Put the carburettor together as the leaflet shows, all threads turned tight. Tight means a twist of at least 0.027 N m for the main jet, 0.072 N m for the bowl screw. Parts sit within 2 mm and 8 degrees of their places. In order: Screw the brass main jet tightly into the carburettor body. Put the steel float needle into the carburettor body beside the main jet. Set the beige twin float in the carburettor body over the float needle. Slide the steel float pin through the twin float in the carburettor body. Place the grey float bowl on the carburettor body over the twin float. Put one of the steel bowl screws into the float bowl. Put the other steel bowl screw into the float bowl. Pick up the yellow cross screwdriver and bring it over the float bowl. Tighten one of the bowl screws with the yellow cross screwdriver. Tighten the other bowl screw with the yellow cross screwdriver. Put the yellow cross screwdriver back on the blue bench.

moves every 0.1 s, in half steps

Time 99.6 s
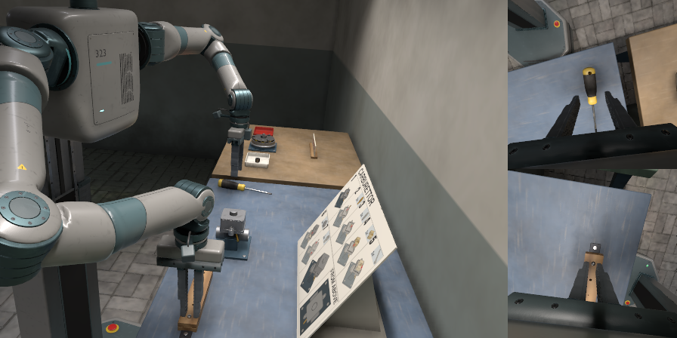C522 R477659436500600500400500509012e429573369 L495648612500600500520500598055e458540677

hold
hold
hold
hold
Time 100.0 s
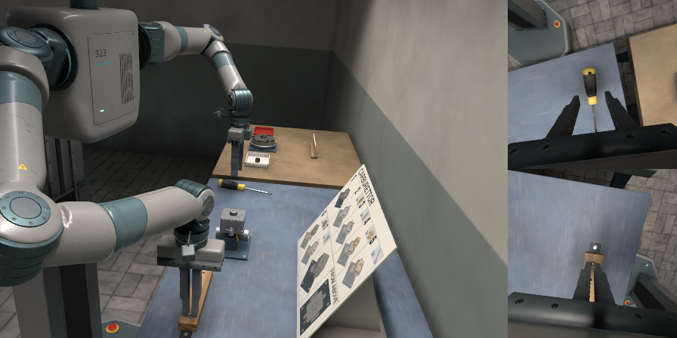C522 R477659436500600500400500509008e429573369 L495648612500600500520500598055e458540677

hold
R498476499 L499518496500504500500
R498454501 L500538494500508500500
R501436512 L499556496
R505432530 L499562496500506500487
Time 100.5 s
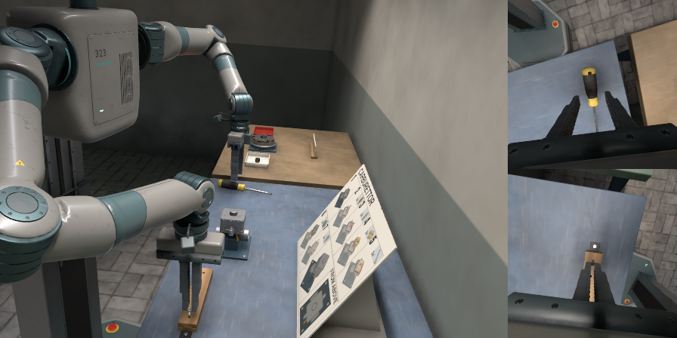C522 R477653437500600500400500509008e430570368 L495653611500600500523500597055e462540676

R512436563 L498562499
R520440594e589500547 L499554498
R525448620e615506572 L498538501499500498500
R527450634 L498520501499500498460
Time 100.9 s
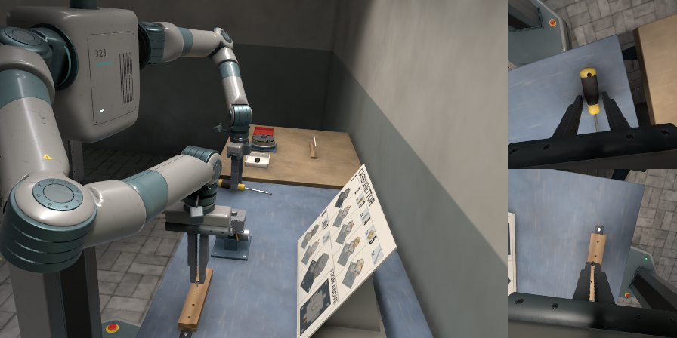C522 R480645447500600500400500509008e442570374 L495661611499600500524500597042e469542673

R527454640 L498506501499500498460
R527454642 L498502499500500500490
R528454644 L498502499500500500490
R530454643 L498502499500500500490
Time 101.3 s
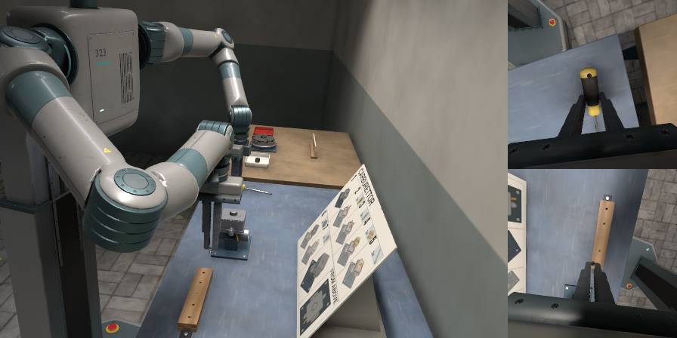C522 R485636472500600499400500509008e462572391 L495662611500600500524500597031e469542673

R530454643
R530454643
R527454642
R528454644e583458634
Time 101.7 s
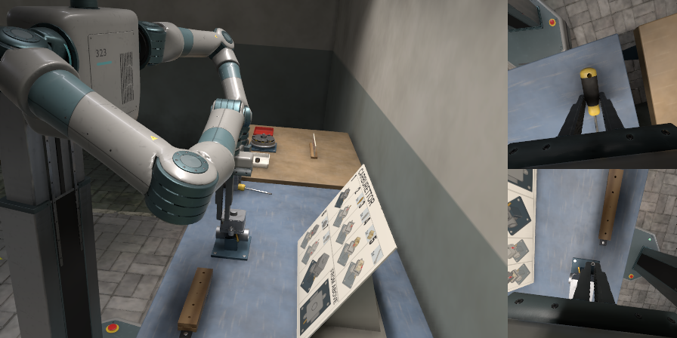C522 R491629495499600499400499509008e478571412 L495662611500600500524500597031e469542673

R529454641e578442636
R528458638501500498500e566444631
R523476618
R518498595
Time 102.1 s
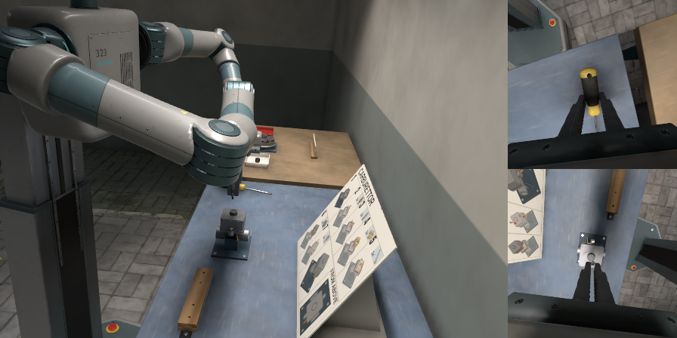C522 R496623518500600499400500509008e489563434 L495662611500600500524500597031e469542673

R511524559
R505540530
R501536510
hold
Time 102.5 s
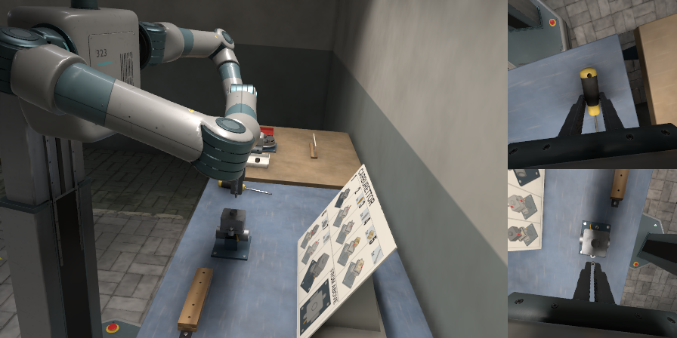C522 R497628525500600500400500509008e490565441 L495662611500600500524500597031e469543673

hold
hold
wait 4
R497498497
hold
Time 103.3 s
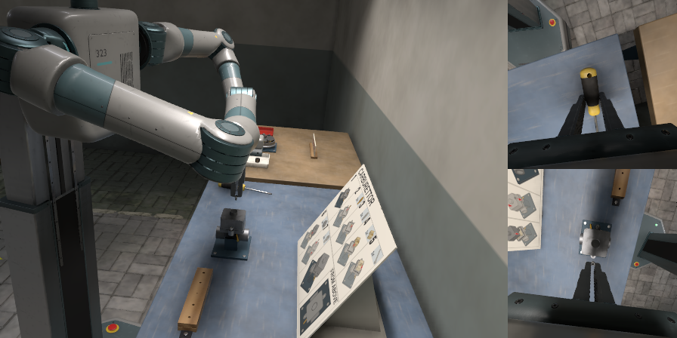C522 R497629525500600500400500509008e490566441 L495662611500600500524500597031e469543673

hold
hold
R498512499
R498528499
R498542499
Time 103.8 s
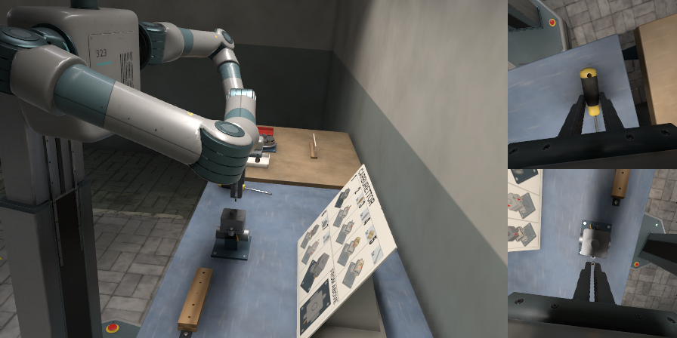C522 R497630525500600500400500509008e489567440 L495662611500600500524500597031e469543673

R498546499
R498546501
R498542501
R498534499
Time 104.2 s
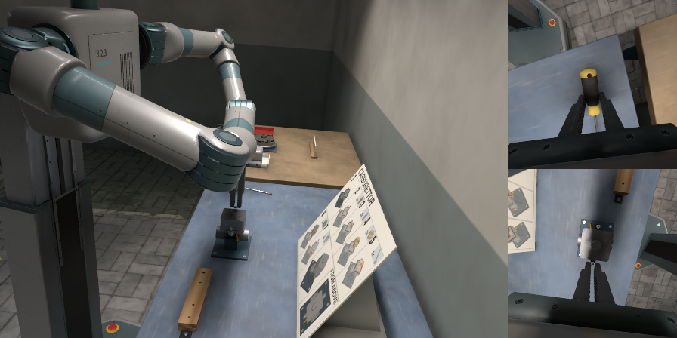C522 R497638525500600500400500509008e488571441 L495662611500600500524500597031e469543673

R496526499
R498520499
R498516499
R498510499
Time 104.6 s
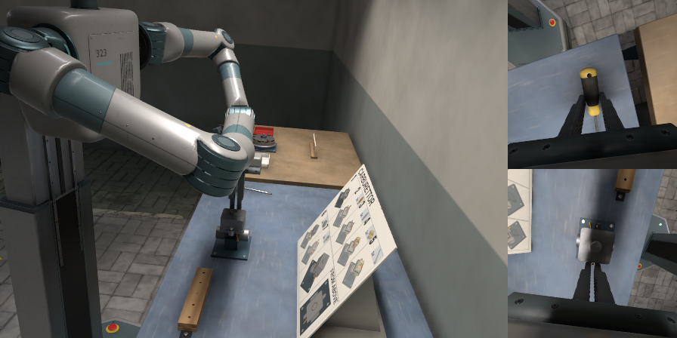C522 R497642525500600500400500509008e487573441 L495662611500600500524500597031e469543673

hold
hold
hold
hold
R498500501500500500510
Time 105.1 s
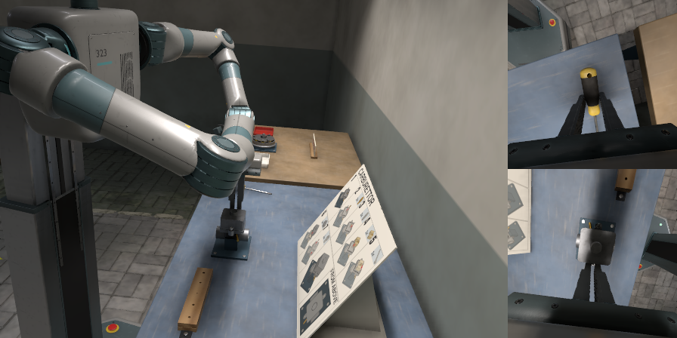C522 R497643525500600500400500509008e487574441 L495662611500600500524500597031e469543673

hold
hold
R498498499
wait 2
R498494499500498500500 L498498499
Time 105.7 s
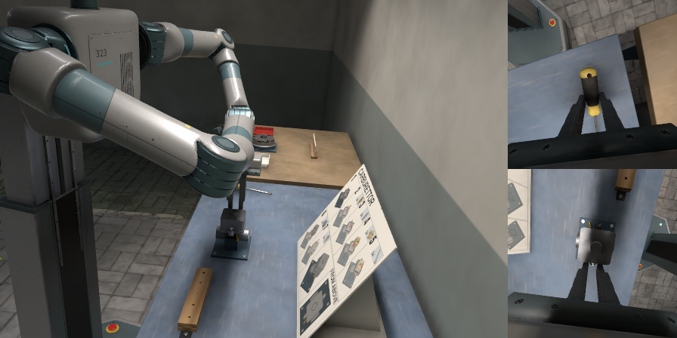C522 R497643525500600500400500509018e487574441 L495662611500600500524500597031e469543673

R498470499 L498474499500498500500
R499442498500490500500 L498446494501496502500
R499414498500466500500 L498416480503488510500
R501400498500438500500 L496402459504480522500
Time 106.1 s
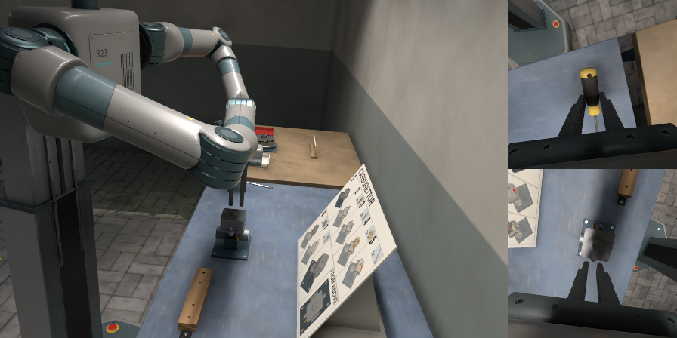C522 R497634525500600500400500498018e489569440 L495654610497600500520500598031e466541674

R501394498500406500500 L498400430506464542500
R505394496500384500538 L498404401505450559500
R507394496498370501500 L499404377501440573500
R508394498498364501500 L501400362494436577500
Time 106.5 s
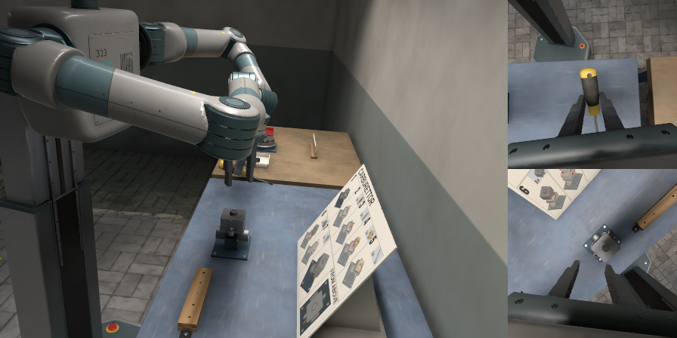C522 R499617525501600500420500440056e492555440 L495639595466594497493500600031e480540667

R503394497498362501500e512420505 L503396355485434577500
R501394498499360502500 L504394353478434575500
R501394498501360502500 L508394350472432573500
R504394499500360500500 L513392348465432571500
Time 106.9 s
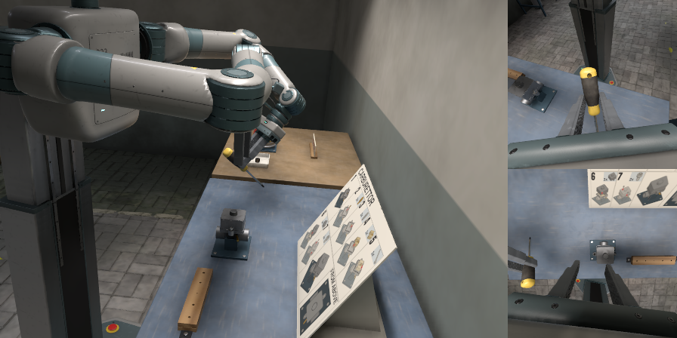C522 R500600525500600500485500401056e494541440 L496623572437571470457500590031e494540657

R503394497500362500500 L519392346458432569500
R503396497498362501500e500416506 L524392349450432565500
R503396497498364501500e497412505 L529392350445430560500
R503400497498368501500e496420507 L532392353443430552500
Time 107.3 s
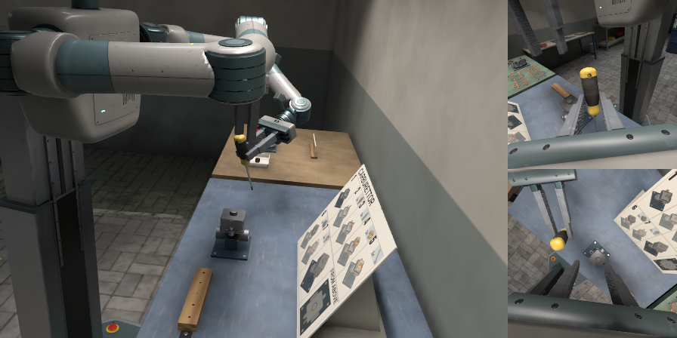C522 R501586524500600500550500413056e494529440 L499608550434539436430501572031e496546654

R502414499500388500500e496440507 L526402361446438543500
R501434498500412500500e497466505 L514422371453448533500
R499458498500444500500e499484502 L497450390469464522500
Re500492506 L483474413
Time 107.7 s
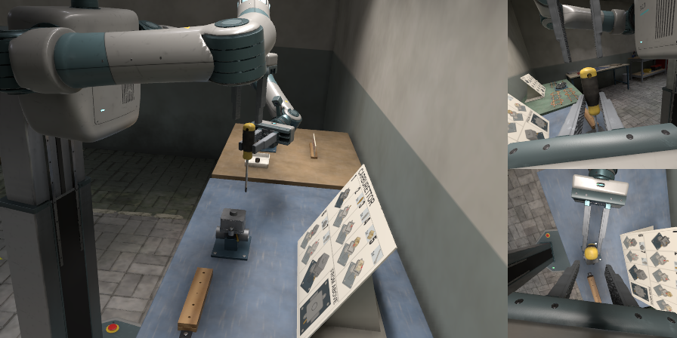C522 R502574524500600500587500451056e493521441 L503595529452507413412500548031e495553653

L479490444
hold
hold
hold
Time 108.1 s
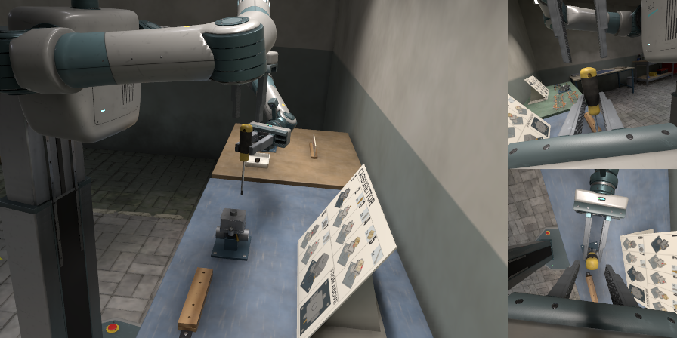C522 R502573524500600500590500455056e493520441 L501594522455503411411500545031e497555652

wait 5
L495498497
hold
hold
hold
R495518497498500501500
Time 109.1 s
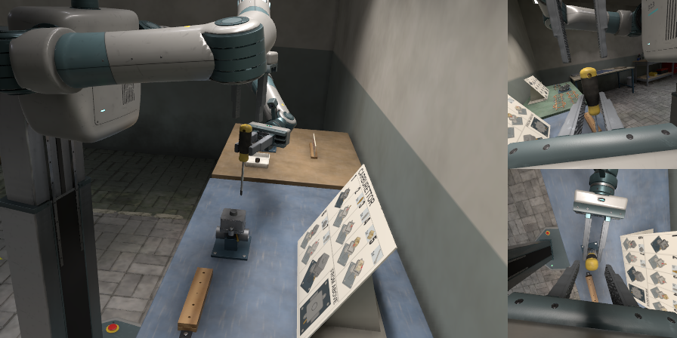C522 R502573524500600500589500455056e493520441 L500594522455503411411500545031e497555652

R494540495499500502500
R494560495
R494568495499500502500
R495566497
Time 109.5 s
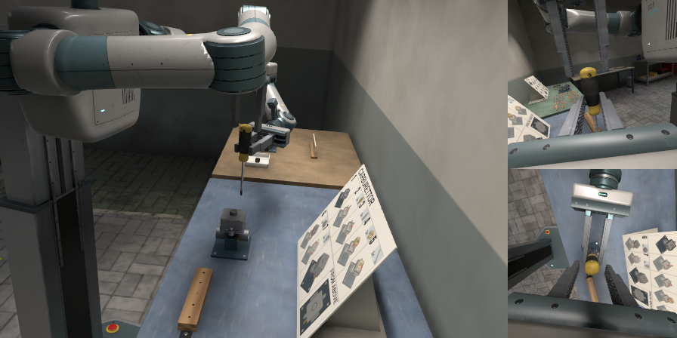C522 R501581524499600499589501455056e494525441 L500594522455503411411500545031e497555652

R495558497
R496540499
hold
hold
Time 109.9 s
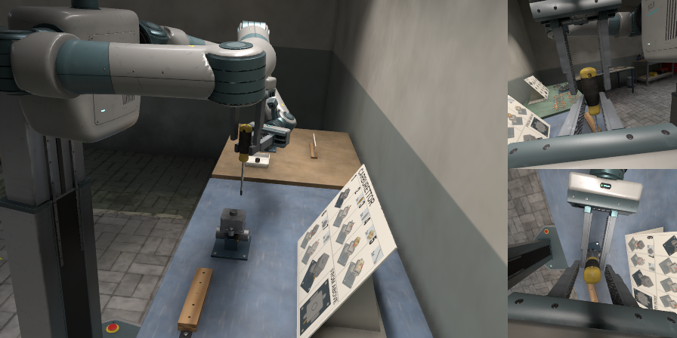C522 R501589524498600498589501455056e494530441 L500594522455503411411500545031e497555652

R497500497499500498460
R497498497499500498460 L498498499
R498498499500500500461
hold
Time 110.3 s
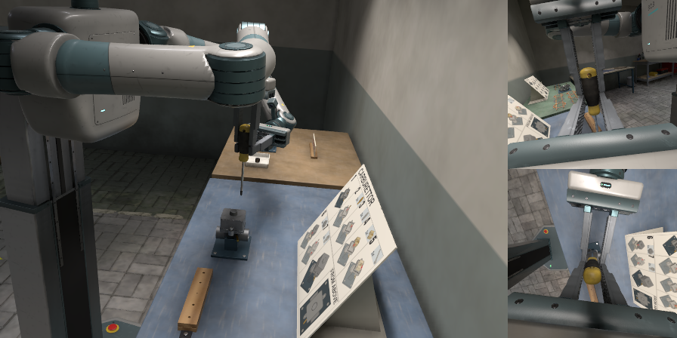C522 R501589524499600498589501455033e494530441 L500594522455503411411500545031e497555652

hold
hold
L498498499500500500525
hold
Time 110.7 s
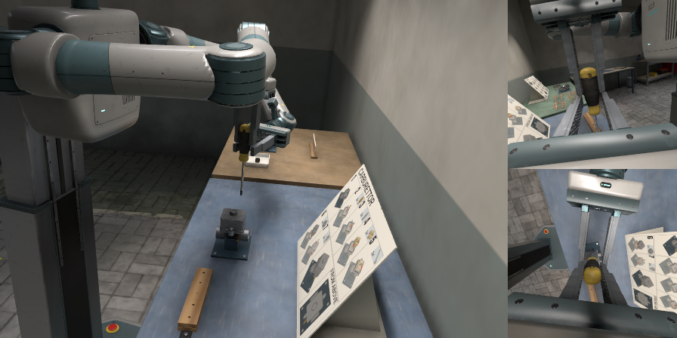C522 R501589524498600498589501455033e494530441 L500594522455503411411499545055e497555652

hold
hold
L503498512
L514498533
L528496560
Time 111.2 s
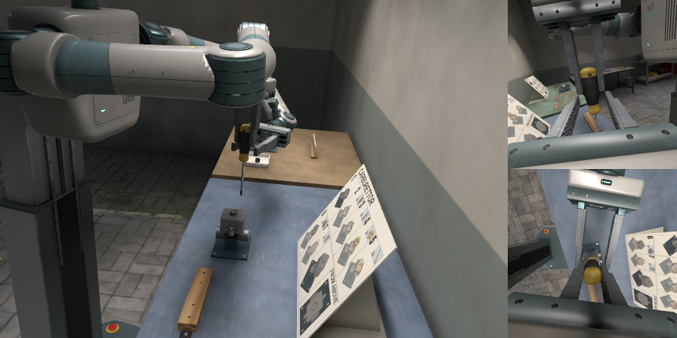C522 R501589524498600498589501455033e494530441 L501594523455503411411499545056e496555652

L540494586
R489506497501492498500 L547494601
R477520492503478497500 L551494608
R470536490503468497500 L547494601
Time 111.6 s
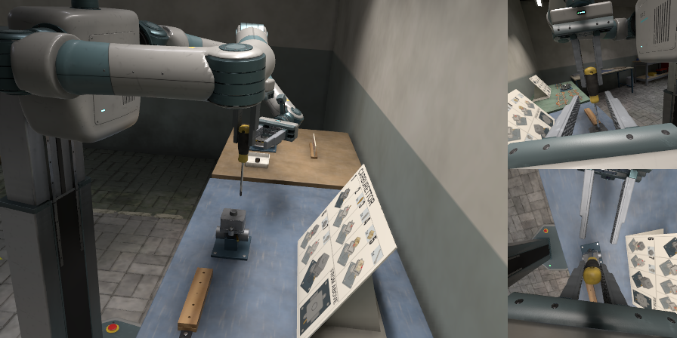C522 R500590524499600499591500459033e494531440 L509593539456503410410499544056e491552658

R474546491504470499500 L540494586e484486515
R484542494502478499500 L528496560e495488506
R489528497 L515496535
hold
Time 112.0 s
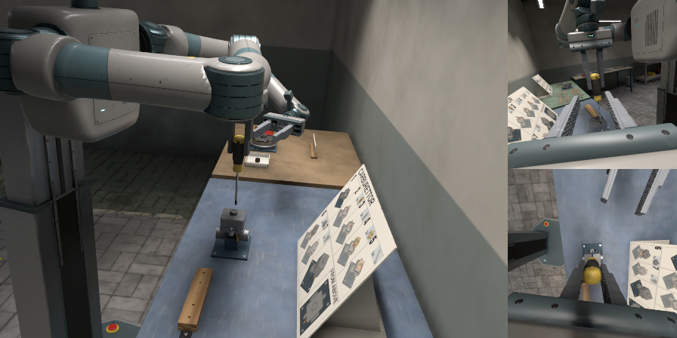C522 R497597523500600500596500472033e494536438 L514593550455503411410499545056e488550660

hold
hold
hold
hold
R498512499
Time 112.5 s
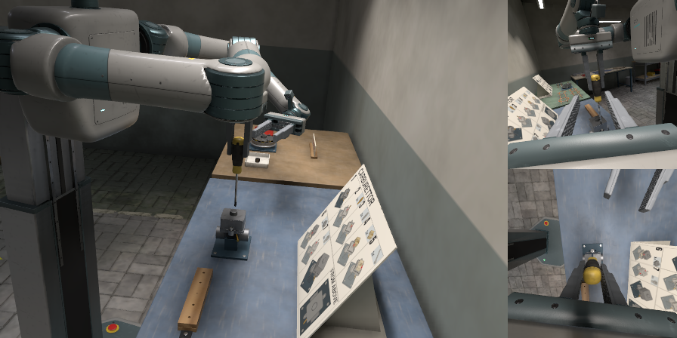C522 R497598523500600500596500473033e494536438 L515593551455503411411499545056e488549660

R498526499
R498532499
R498528499
R498522499
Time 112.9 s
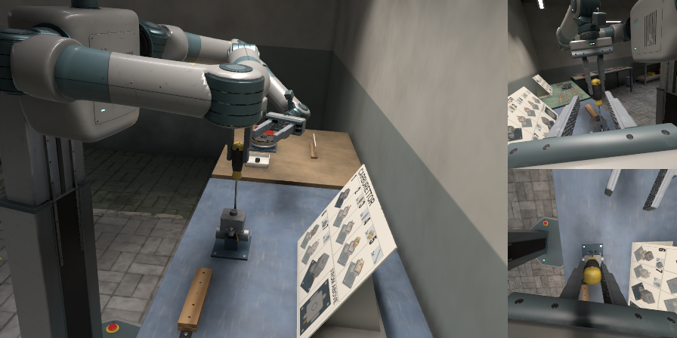C522 R497602523500600500596500473033e494539438 L515593551455503411411499545056e488549660

R498518499
hold
hold
hold
